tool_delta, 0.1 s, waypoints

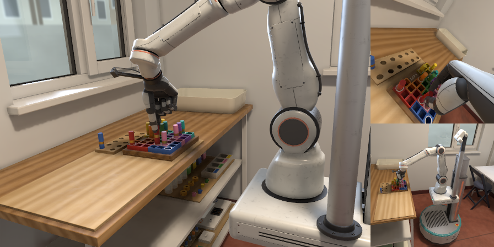R -119 314 1116, 0 100 -3, 18 3 98, 5, tips 22 47 176, 23 83 177, 10 64 89, -15 61 79, -31 60 72. Base. Camera 426, -1 27 96, 100 5 0

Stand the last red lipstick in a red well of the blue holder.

R499494507492499500495t501509498i501492498m500499500r500501500l501499500 B501499500
